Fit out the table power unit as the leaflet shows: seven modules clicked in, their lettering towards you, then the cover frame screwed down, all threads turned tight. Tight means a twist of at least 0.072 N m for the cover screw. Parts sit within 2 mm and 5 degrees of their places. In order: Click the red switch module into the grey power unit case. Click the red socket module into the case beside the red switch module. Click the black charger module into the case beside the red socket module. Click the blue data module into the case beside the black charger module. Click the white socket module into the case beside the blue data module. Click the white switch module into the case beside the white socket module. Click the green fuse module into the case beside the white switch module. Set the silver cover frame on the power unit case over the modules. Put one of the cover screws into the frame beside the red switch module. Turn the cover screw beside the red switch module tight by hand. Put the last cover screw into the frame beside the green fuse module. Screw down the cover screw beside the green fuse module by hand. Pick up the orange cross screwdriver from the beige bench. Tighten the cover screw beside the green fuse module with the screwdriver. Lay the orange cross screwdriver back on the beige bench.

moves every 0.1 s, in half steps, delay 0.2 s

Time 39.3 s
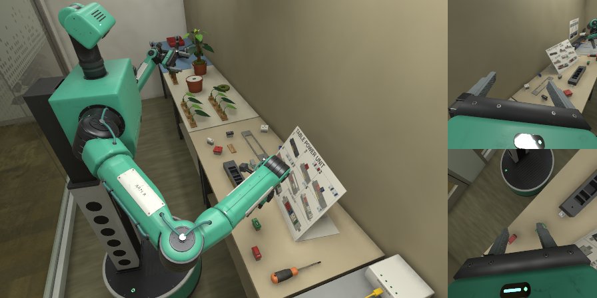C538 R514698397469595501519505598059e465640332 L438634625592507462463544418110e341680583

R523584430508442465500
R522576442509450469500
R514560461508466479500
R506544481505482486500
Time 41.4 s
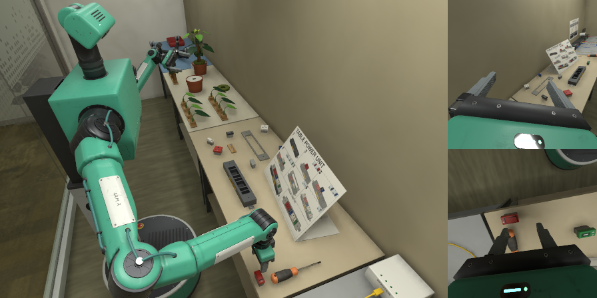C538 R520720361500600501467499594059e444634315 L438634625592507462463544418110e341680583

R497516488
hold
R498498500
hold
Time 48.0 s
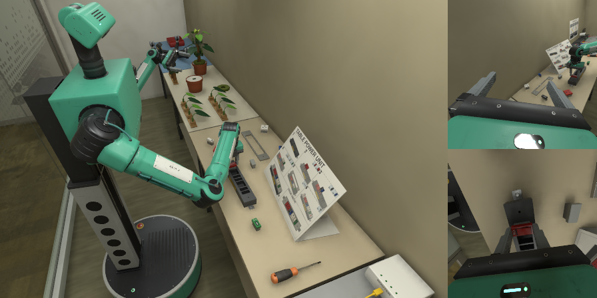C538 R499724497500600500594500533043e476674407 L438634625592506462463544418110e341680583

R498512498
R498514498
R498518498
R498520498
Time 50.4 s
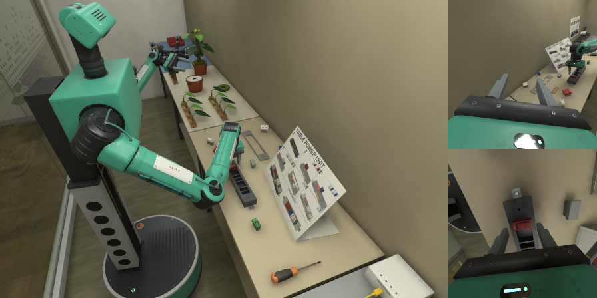C538 R500721493499600504597499526060e476674401 L441641619593511464463541417060e339682578

R523492394528554503500e447530376 L537576415496494520500
R527498392528556499500e437524375 L539580418496492520500
R529498392529556495500e430518378 L539580418494492519500
R529498392529556493500 L537580417494494519500
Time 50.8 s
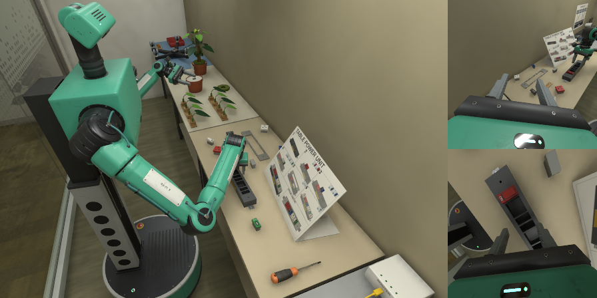C538 R506719471504597524599500487060e465679374 L450657601592523468462533414060e333686568

R532496391527556491500 L537580417494494519500
R532496389526556487500 L539580418494494519500
R532496387526556483500 L537580417494492519500e509518469
R534496387524556480500 L537580417496492520500e518526464
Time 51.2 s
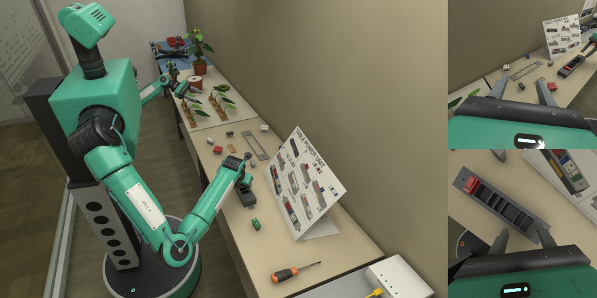C538 R512718448524589538584500447060e447680350 L459675583589534471462523410060e331688561

R534496387520554478500 L537580417494494519500e524528460
R531496393516552478500 L537578417494494519500e533532455
R528498402512546479500 L537580417494492519500
R520506428508534485500 L537580417492492519500
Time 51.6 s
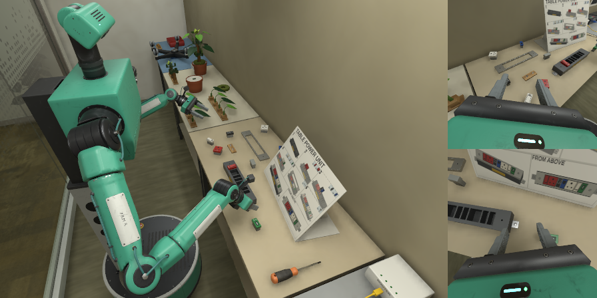C538 R520717423553577536556500417060e428678335 L468693564585546474464514408060e336694551

R511512453505522488500 L537578419492494519500
R506510479503512494500 L534576425494494519500
R501504494 L529570433494494515500
L519558452495496512500
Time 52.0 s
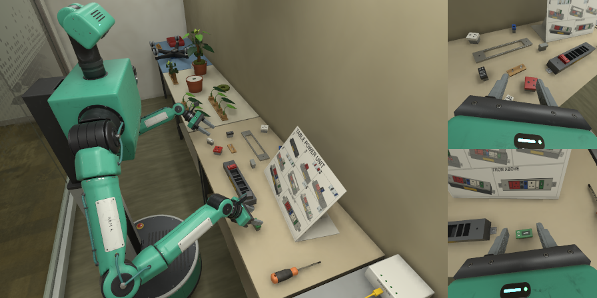C538 R523719411565570529540501408060e418680334 L476710547579556476468504405060e345702537

L509542473497498508500
L503522488
hold
hold
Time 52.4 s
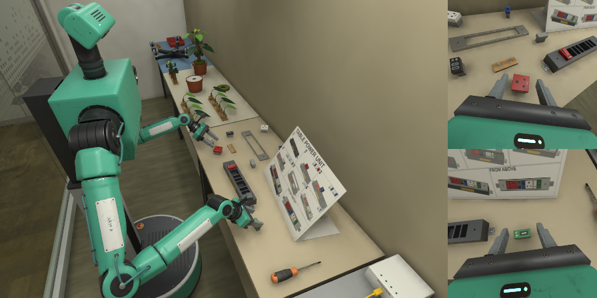C538 R523720411565570528539500408060e418680334 L480720539576560476470500405060e349704530

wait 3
R500498502 L496498502
hold
R498498502 L498498502
L498498502
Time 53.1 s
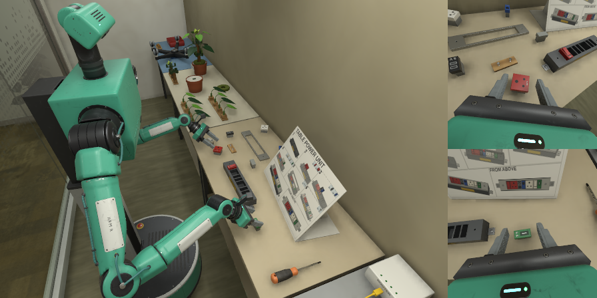C538 R523720412565571528539500408060e418680334 L480719539576560476470500405060e348704530

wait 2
L504506500
L510516497
L515524495
L514528497
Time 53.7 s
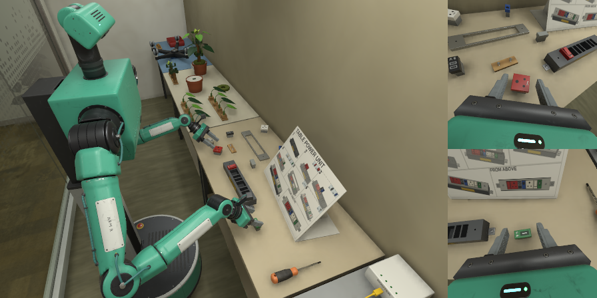C538 R523720412565571528539500408060e418680334 L481721539576560476470500405060e350704529

L510526499
L504522498
L500512500
L498502502
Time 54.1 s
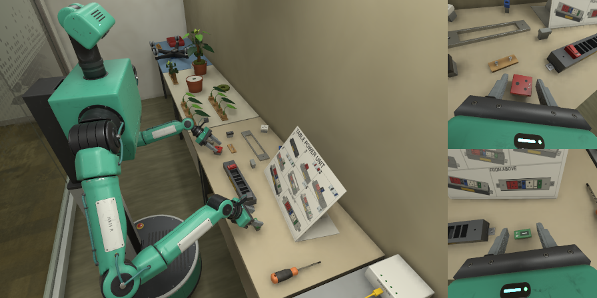C538 R523720412565571528539500408060e418680334 L484727538576560476470500405060e351705529

hold
hold
L498498502500500498460
L498498500498500498460
L498500500498500500460
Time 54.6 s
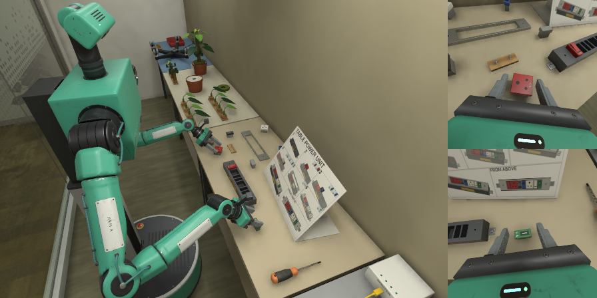C538 R523720412565571528539500408060e418680334 L484727538577560476470500405056e351704529

L498500502500500500490
L498496502500500500490e499498510
L498480502500500500490
L500460500500502500500
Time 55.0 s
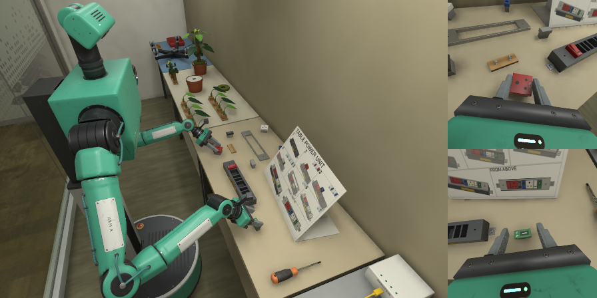C538 R523720412565571528539500408060e418680334 L483727538577559476470500405043e351704529

L503436490500506500500
L508422477500512500500
L522438444500528500500
L538468409500546500500
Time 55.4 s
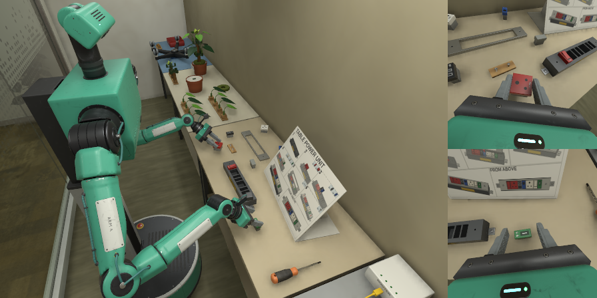C538 R523720412565571528539500408060e418680334 L484715536575560472465500406043e354705532

L543488394498556500500
L544496390498560500500
L542500390498560500500
L539500392498558500500
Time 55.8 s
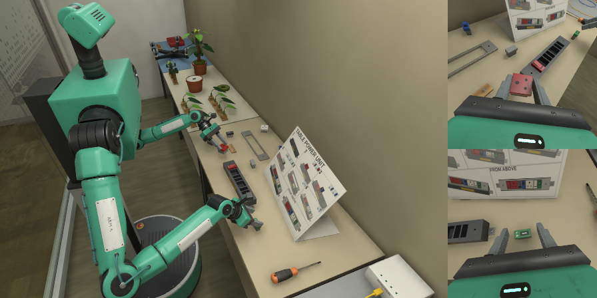C538 R523720412565571528539500408060e418680334 L493711514559560446432500426043e372707541

L537502399498554498500
L531506413498548498500
L520516440498534500500
L510522465500520500500
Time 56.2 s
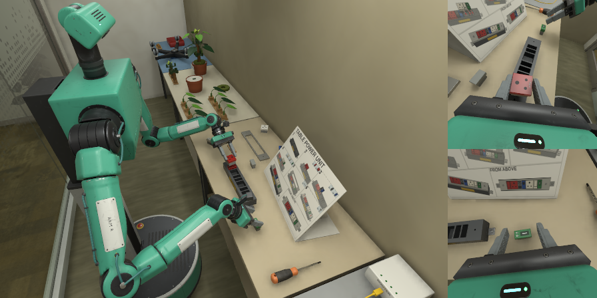C538 R523720412565571528539500408060e418680334 L502712492533559427409501459043e394706543

L504516484
hold
hold
hold
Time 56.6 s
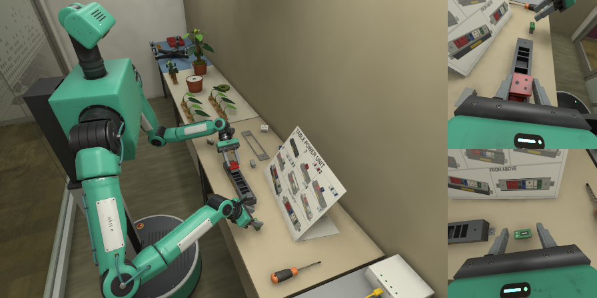C538 R523720412565571528539500408060e418680334 L503715487527560424406501467043e398705542

L500500500
L502504500
L504506500500502502500
L502506500
L500508500
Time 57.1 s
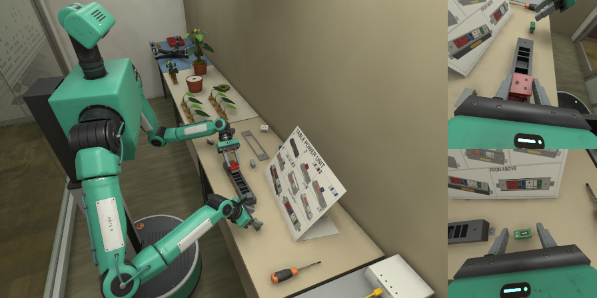C538 R523720412565571528539500408060e418680334 L504716487526560424406500467043e399705542

L498510500
L496510502
L496510502
L498510502
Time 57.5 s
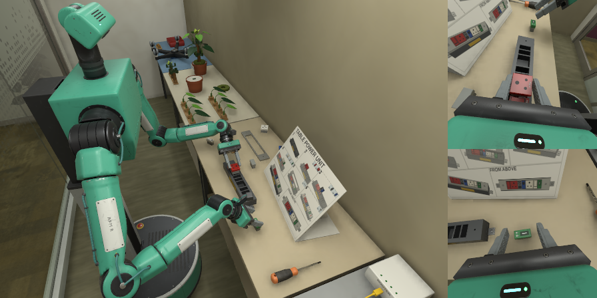C538 R523720412565571528539500408060e418680334 L504718486525560424405500468043e399705542

L498510502
L498508502
L498510502
L498510502
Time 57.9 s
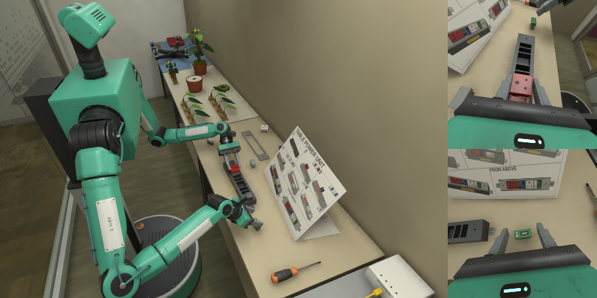C538 R523720412565571528539500408060e418680334 L504721486526560424405500468043e399705541

L498510502
L498508502
L498510502
L498510502
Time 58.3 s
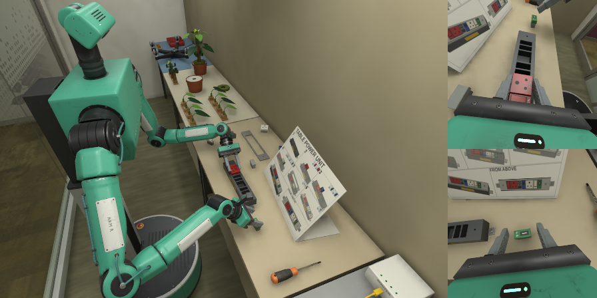C538 R523720412565571528539500408060e418680334 L504723486526560424405500468043e398705541

L498514502
R500498502 L498520502
L498524502
L500500502500500500500
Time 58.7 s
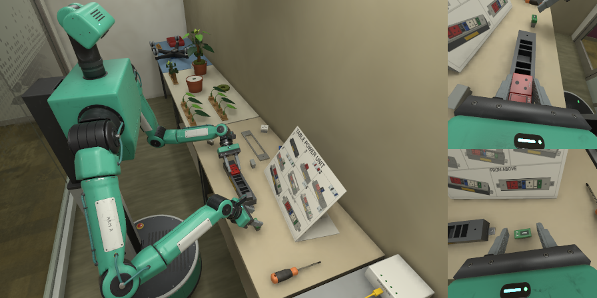C538 R523719412565570528539500408060e418680334 L504724486526559424405500468043e398705541

L500500502502500502500
hold
hold
hold
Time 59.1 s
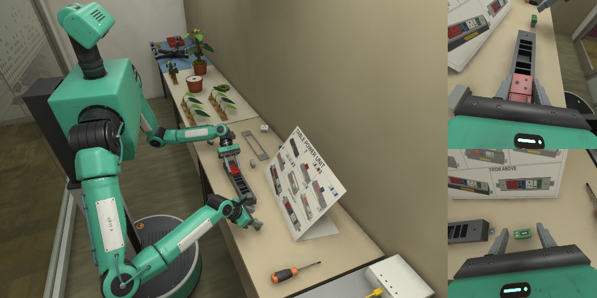C538 R523720412565571528539500408060e418680334 L504724486526559424405501468043e398706541

hold
L498498502500500500500
hold
hold
hold
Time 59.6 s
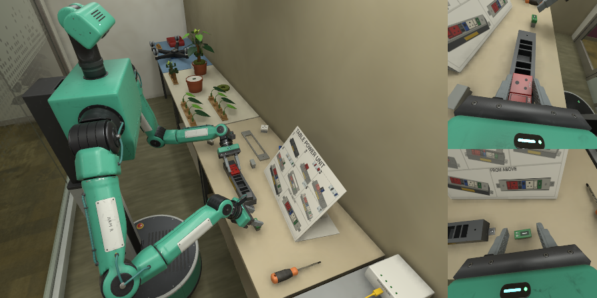C538 R523720412565571528539500408060e418680334 L504724486526559424405501468043e398706541

L498498502500500500517
hold
hold
hold
hold
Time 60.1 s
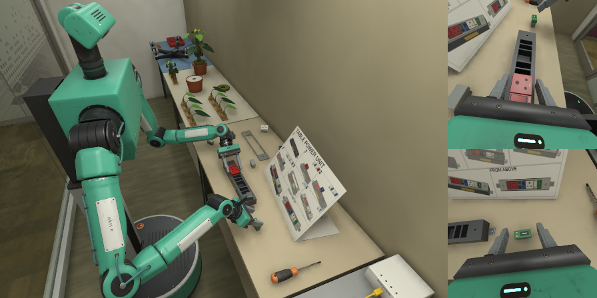C538 R523719412565571528539500408060e418680334 L504724486526559424405501468060e397706541

L498488504500504502500
L497470510502510502500
L493466525502528502500
L487474545500554500500
L483484563500570500500
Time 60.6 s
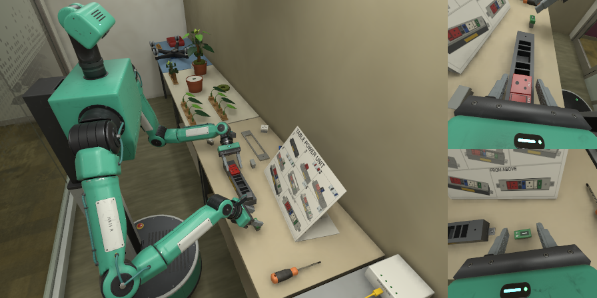C538 R523719412565571528539500408060e418680334 L504720488521560423403500474060e403704545

L480490574502578500500
L480492576502584500500e605424577
L480494578500584500500e608404588
L481496585500584498500e603394577
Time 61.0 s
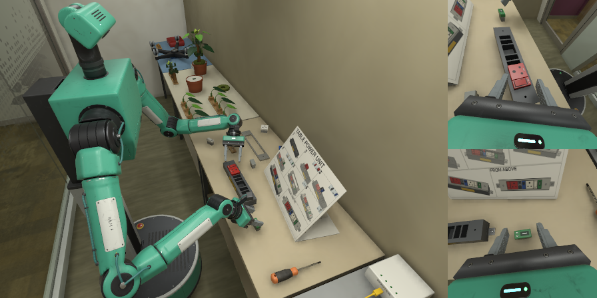C538 R523720412565571528539500408060e418680334 L500718501479562424404500527060e423692560

L483496587502582498500e597394552
L487494585502580498500e589398531
L490494581500578496500e579402518
L490496581500576496500e571400513
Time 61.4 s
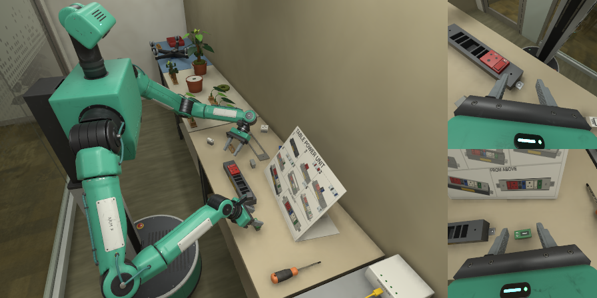C538 R523719412565571528539500408060e418680334 L497718519439563452438500579060e443670573

L491496586500578496500e564402507
L495498588500580496500e554412500
L497498586498582496500e544416499
L499498584498584496500e532420503
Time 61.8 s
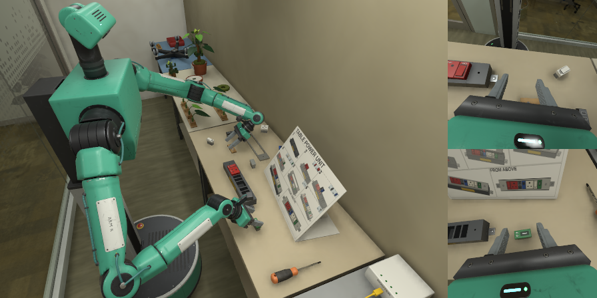C538 R523719412565571528539500408060e418680334 L495717538424565494493500600060e456649575

L499498586498584496500e519432512
L501498585496582496500e501450524
L505498583496582496500e488460535
L506500581496580496500e480464542
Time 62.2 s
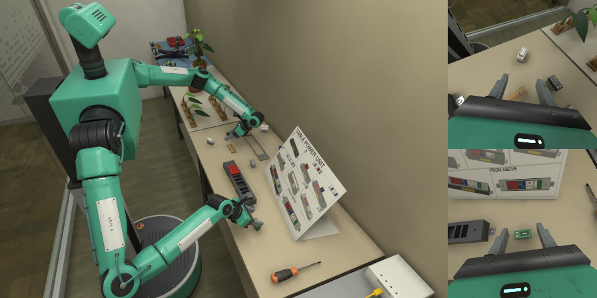C538 R523720412565571528539500408060e418680334 L496717557437567539553501585060e460634579

L506500573496576498500e475464544
L506504559496564498500e476472538
L504512541498544498500e481486526
L501514524498526500500
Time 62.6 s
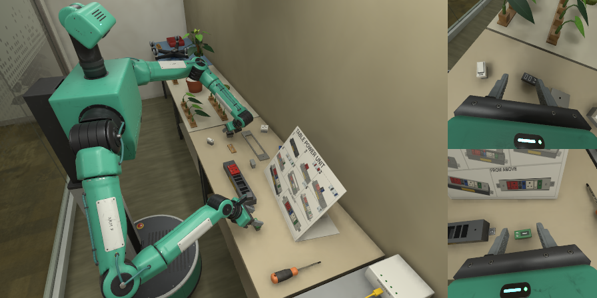C538 R523719412565571528539500408060e418680334 L498717574470569565591501541060e454626589

L501506510498512500500
hold
L498498500
hold
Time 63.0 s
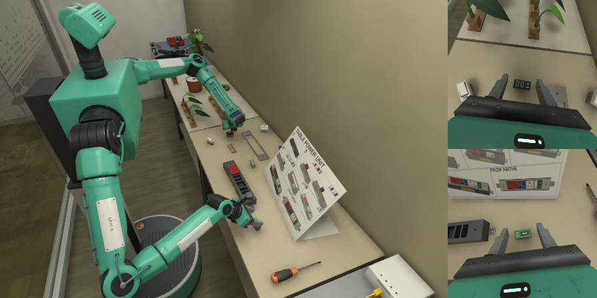C538 R523719412565571528539500408060e418680334 L499719578482570569597501524060e453625591

L498504502
L500512504
L499522506500502498500
L499530508
L497532508
